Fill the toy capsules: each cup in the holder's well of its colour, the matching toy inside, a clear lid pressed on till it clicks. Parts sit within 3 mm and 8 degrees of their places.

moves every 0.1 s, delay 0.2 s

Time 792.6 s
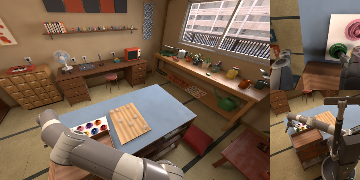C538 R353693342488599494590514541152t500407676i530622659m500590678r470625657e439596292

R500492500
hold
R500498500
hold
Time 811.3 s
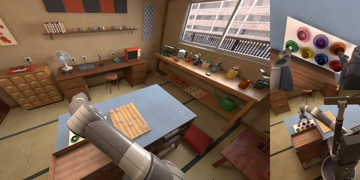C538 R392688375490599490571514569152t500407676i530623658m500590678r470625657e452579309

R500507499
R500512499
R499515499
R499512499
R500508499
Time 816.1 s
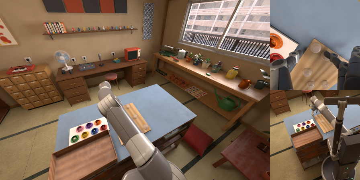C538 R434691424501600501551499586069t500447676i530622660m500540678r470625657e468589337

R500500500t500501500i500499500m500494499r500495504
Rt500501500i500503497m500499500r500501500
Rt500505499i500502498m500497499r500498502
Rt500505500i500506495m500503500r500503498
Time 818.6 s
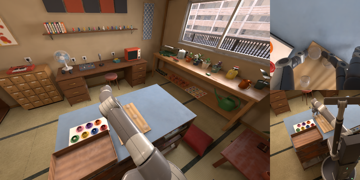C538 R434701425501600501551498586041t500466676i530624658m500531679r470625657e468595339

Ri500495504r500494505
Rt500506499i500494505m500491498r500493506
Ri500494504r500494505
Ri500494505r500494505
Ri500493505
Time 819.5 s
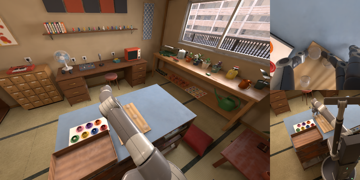C538 R434701425501600501551498586040t500466676i530612667m500530678r470615666e468595339

R492477490r500497502
R484476479
R477479469
R471486463r500497502
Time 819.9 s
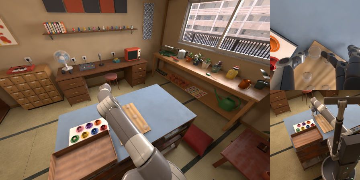C538 R432695423501600501551498586040t500466676i530609669m500530678r470614666e466591336

R469493460
R470498460
R471499461
R475501467
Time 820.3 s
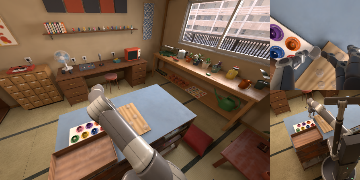C538 R421688408501600502551498586040t500466676i530608669m500530678r470610668e460582324

R480502474
R488503484
R493504491
R497504497
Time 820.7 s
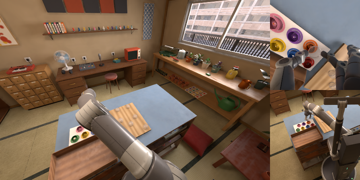C538 R410689393501600502551498586040t500466676i530608669m500530678r470610669e456579315

R499503499
hold
hold
hold
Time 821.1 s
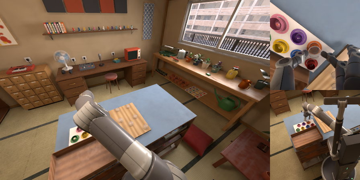C538 R408690391501600501551498586040t500466676i530608669m500530678r470610669e455579314

R500503500
R500507499
R500509500
R500508500
R500505500
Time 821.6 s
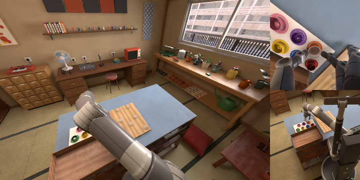C538 R408692391501600501551498586040t500466676i530608669m500530678r470610669e454580314

R500504500
R500503500
R500504500
R501505500
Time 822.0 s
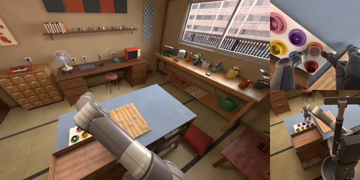C538 R408694391501600501551498586040t500466676i530608669m500530678r470610669e454581315

R501506500
R501506500
hold
R501502500
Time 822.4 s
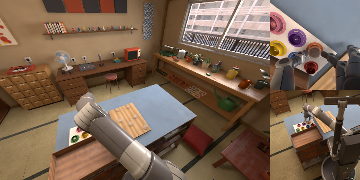C538 R408696391501600501551498586040t500466676i530608669m500530678r470610669e453582315

R501500500
R500498500
R500496500
R500496500
hold
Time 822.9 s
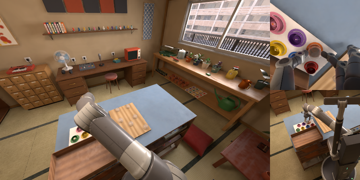C538 R408695391501600501551498586040t500466676i530608669m500530678r470610669e454582315

hold
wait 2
R500501500
R500502500
R501503500
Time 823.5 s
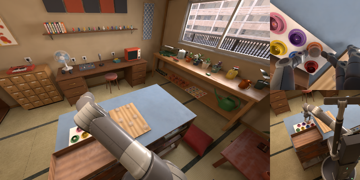C538 R408694391501600501551498586040t500466676i530608669m500530678r470610669e454581315

R501502500t500504499m500494499r500499500
Rt500501500m500498500
R500501500t500499500m500501500r500501500
Rt500498500m500502500
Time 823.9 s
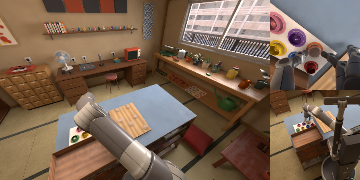C538 R408695391501600501551498586040t500466676i530608669m500530678r470609669e454582315

Rt500496500m500503500
Rt500495500m500504500
R500500500t500494500i500508495m500506500r500505496
Rt500497500i500512491r500510492
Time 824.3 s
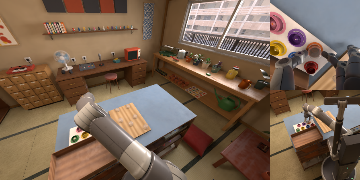C538 R408695391501600501551498586044t500464676i530608669m500532679r470611669e454582315

Ri500512491r500510492
Ri500505496r500509492
Ri500505496r500506495
Ri500505496r500504496
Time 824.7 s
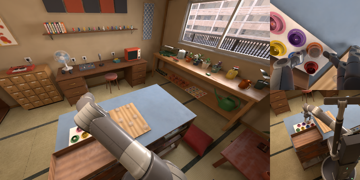C538 R408695391501600501551498586054t500460676i530617664m500538679r470618663e454582315

hold
Ri500503497m500500499r500501499
Ri500503497
R500499500
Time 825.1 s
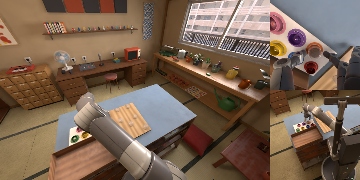C538 R408695391501600501551498586054t500460676i530622659m500538679r470623658e454582315

R500495500i500504496
R502489501
R507482506
R514478514
R525480525
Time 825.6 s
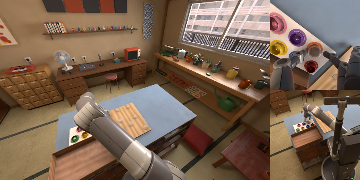C538 R408693391501600501551498586054t500460676i530622660m500538678r470625657e454581315

R534487533
R539494538
R539498538e514506523
R539500538
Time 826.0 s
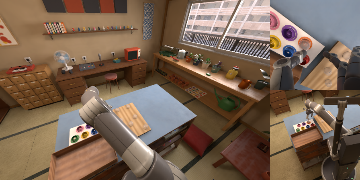C538 R418685401501600502551498586054t500460676i530622660m500538678r470625657e460577320

R539500538
R540501539
R538501536
R529506528
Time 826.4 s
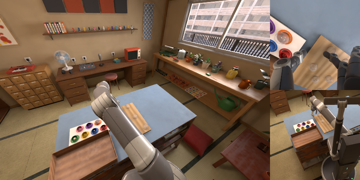C538 R435685418501600501551499586054t500460676i530622660m500538678r470625657e467580331

R518511518
R509513508
R503511503
R500506500
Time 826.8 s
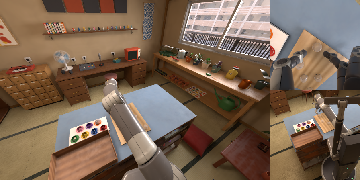C538 R448688430501600501551499586054t500460676i530622660m500538678r470625657e473586340

R500503500
R500501500
hold
hold
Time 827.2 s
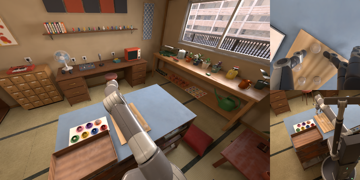C538 R449691431501600501551499586054t500460676i530622660m500538678r470625657e474588341

R500505500
R501511501
R501518502
R501522502
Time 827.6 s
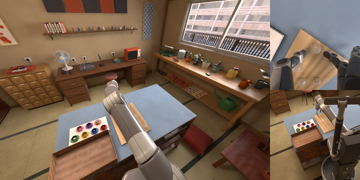C538 R449692431501600501551498586054t500460676i530622660m500538678r470625657e474588341

R501519501
R500512501
hold
R501501500
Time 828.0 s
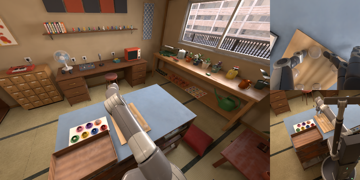C538 R449701432501600501551499586054t500460676i530622660m500538678r470625657e474593343

hold
Rt500505499i500503497m500496500
R500500500
Rt500505500m500495500
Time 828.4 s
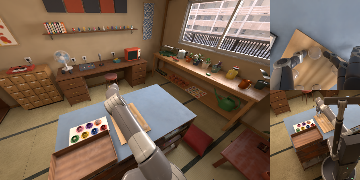C538 R449701432501600501551498586054t500460676i530622660m500538678r470625657e473594343

Rt500505500m500496500
Rt500504500m500496500
Rt500505500m500496500
Rt500505500m500496500
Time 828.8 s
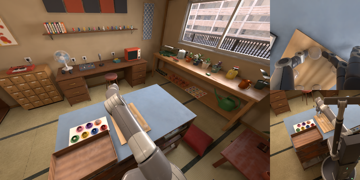C538 R449701432501600501551498586043t500466676i530621660m500532678r470625657e473594343

Rt500502499i500503497m500497499r500499501
Rt500504499i500500499m500493498r500494505
Ri500498501r500493506
Rt500505499i500498502m500492498r500492506
Ri500499500r500492506
Ri500501499r500492506
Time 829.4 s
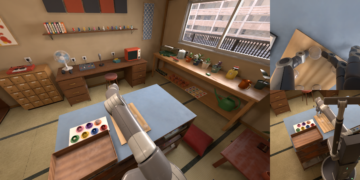C538 R449701432501600501551498586039t500468676i530617664m500531678r470620661e473594343

Ri500501499r500493505
hold
R500499500
R500495500
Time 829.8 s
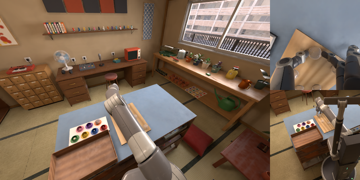C538 R449701432501600501551498586039t500468676i530612667m500531678r470611667e473594343

R500490499
R497483495
R492478488
R485477477500503500500
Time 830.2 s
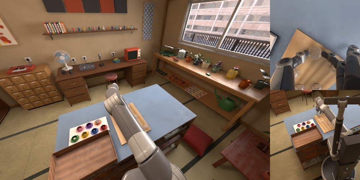C538 R449699432501600501551498586039t500468676i530612667m500531678r470609669e474592343

R478480467500506500500
R474487461500509499500
R472492458500511499500
R472497458499513500500e480487466
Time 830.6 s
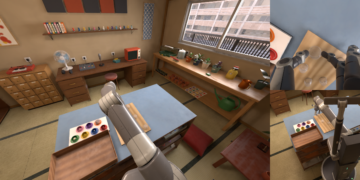C538 R443690422500600502555498584039t500468676i530612667m500531678r470609669e470582334

R472499457499513500500
R472500457499512499500
R472500457500512500500
R472500458500513500500
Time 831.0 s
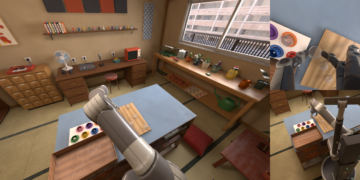C538 R431688404501600502569498572039t500468676i530612667m500531678r470609669e461575320

R472500458499513499500
R472500458499512500500
R474500461500511500500
R479500467500510500500
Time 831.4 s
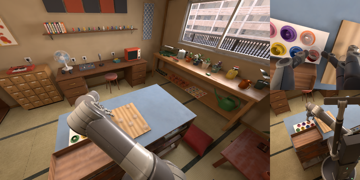C538 R418688385502600501582498557039t500468676i530612667m500531678r470609669e455572306

R484502474499507500500
R490504485499504500500
R494505492500502500500
R498503497500501500500
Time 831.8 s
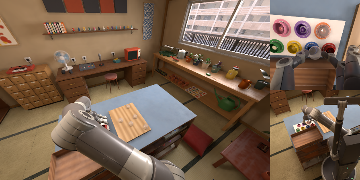C538 R409688370502600501590498544039t500468676i530612667m500531678r470609669e451571295

R499502499
R500501500
hold
hold
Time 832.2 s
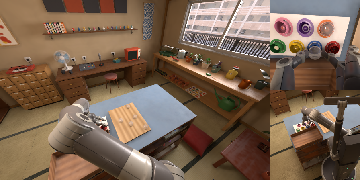C538 R407690368502600501591498542039t500468676i530612667m500531678r470609669e450572294

R500503500500501500500
R500508501
R500509501500500500500
R500508500
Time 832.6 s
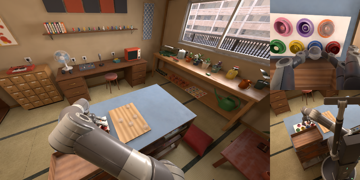C538 R407691368502600501591498541039t500468676i530612667m500531678r470609669e450572294

R500505500
R500504500
R500503500
R500503500
